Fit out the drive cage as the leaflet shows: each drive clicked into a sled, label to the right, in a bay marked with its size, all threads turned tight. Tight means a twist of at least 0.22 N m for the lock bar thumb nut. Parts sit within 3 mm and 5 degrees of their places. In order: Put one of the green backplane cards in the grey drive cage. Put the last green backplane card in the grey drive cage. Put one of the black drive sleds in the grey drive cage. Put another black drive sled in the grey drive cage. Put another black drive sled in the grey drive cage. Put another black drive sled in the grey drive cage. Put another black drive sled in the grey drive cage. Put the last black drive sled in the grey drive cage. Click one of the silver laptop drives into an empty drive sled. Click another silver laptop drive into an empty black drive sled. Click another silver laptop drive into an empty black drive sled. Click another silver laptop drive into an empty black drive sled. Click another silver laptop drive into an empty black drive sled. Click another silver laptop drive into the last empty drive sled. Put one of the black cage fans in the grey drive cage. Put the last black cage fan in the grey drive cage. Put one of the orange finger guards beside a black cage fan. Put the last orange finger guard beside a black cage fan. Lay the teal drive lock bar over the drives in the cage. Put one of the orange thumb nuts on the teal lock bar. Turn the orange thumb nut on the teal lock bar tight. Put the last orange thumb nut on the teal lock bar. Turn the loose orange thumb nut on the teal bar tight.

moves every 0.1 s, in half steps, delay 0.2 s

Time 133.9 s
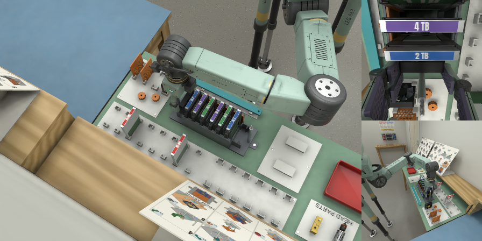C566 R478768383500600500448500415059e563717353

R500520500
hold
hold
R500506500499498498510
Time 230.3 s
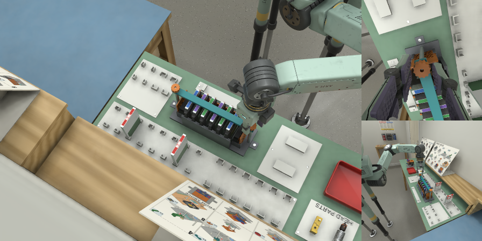C566 R526752354500600500434500425032e614704370

R500500500500392500500e501498502
R500500500500394500500e501500502
R500500500500390500500e502504499
R500500500500392500500e501498502
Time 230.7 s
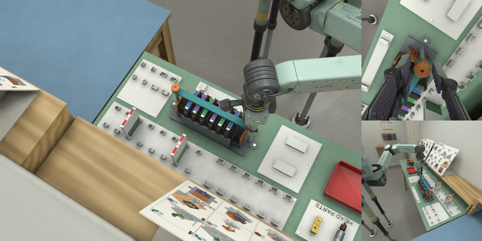C566 R526752354500600500510500400032e614704370

R500500500500392500500e502502499
R500500500500392500500e500500500
R500500500500392500500e500498500
R500500500500392500500e499502498
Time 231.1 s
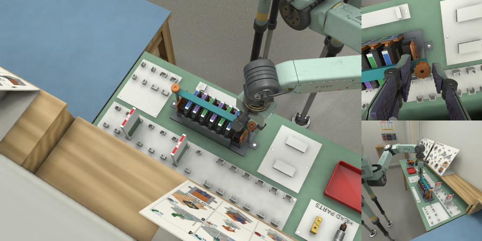C566 R526752354500600500579500439032e614704370

R500500500500394500500e501498502
R500500500500394500500e499502498
R500500500500390500500e500498500
R500500500500392500500e500500500
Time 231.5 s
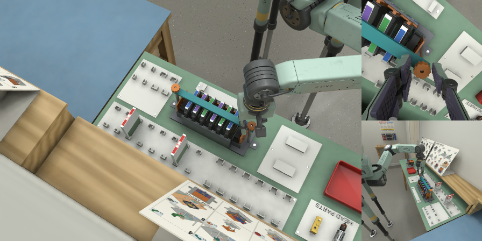C566 R526752354500600500599500517032e614704370

R500500500500392500500
R500500500500392500500e502490506
R500500500500398500468e501492504
R498500501500436500500
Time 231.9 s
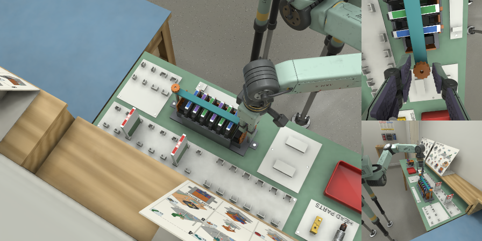C566 R526752353500600500555500583032e614702371

R500500500500476500500
hold
hold
hold
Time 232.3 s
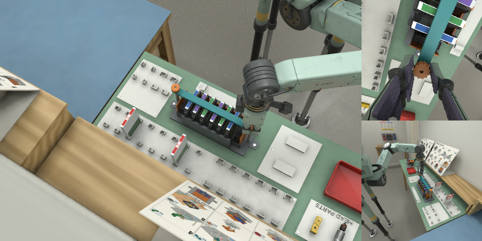C566 R526752353500600500519500598024e614700372

hold
hold
R500500500500546500500
R500500500500590500500
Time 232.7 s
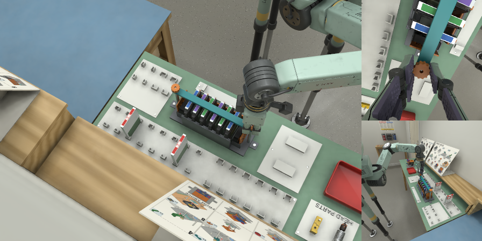C566 R526752353500600500520500598023e614701372

R498498501500606500500e496552472
R498498501500608500500
R498498501500608500500e497530485
R498498501500608500500e497516492
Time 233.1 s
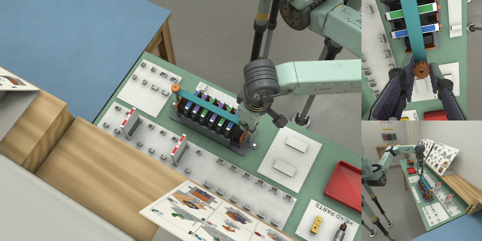C566 R526752353500600500574500568023e614708368

R498498501500606500500e501506497
R498498501500608500500e501506497
R498498501500610500500e502494503
R498498501500606500500e502494503
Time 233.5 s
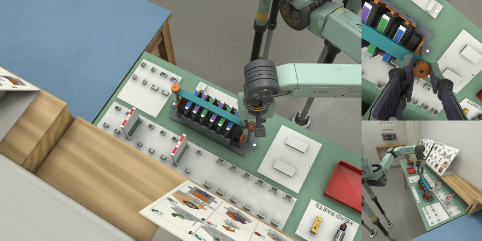C566 R527752353500600499600500492023e613712366

R498498501500608500500e501496502
R498498501500608500500e499502498
R498498501500608500500e500500500
R498498501500606500500e499494503
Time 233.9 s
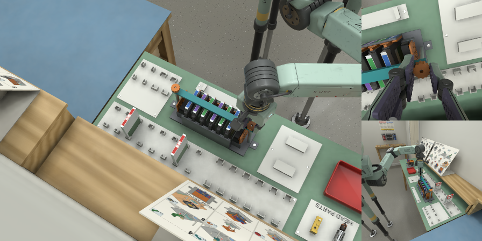C566 R527752353500600499563500422023e614712366

R499498503500606500500e500500500
R499498503500606500500e499502498
R499498503500608500500e496502498
R499498503500608500500e499492503
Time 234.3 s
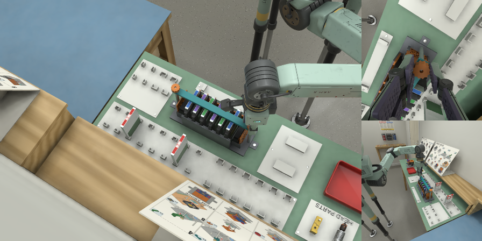C566 R526752353499600499487499401023e614712366

R499498503500608500500e496502498
R499498503500608500500e497498499
R499498503500608500500e498498501
R499498503500606500500e498496501
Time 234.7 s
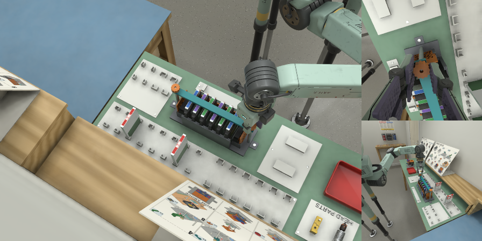C566 R526752353499600500419499441023e614713366

R499498503500606500500e499492503
R499498503500606500500e497498499
R498498501500608500500e497498499
R500498500500608500500e498506497
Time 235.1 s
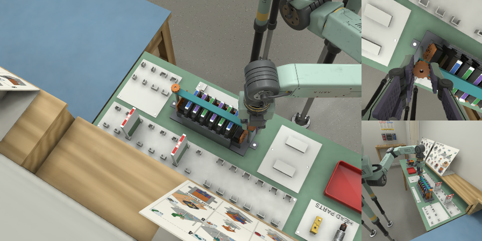C566 R526752353500600500402500518023e614712366

R498498501500608500500
R498498501500600500500e493518490
R498498501500572500500e498494501
R498498501500536500510
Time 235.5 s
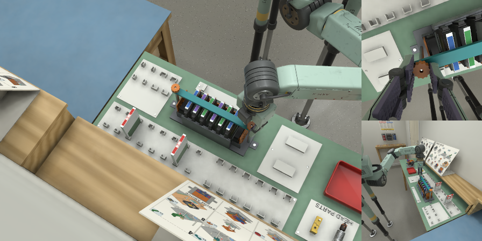C566 R526752353500600500445500583023e613715364

R498498501500514500509e502492503
hold
hold
hold
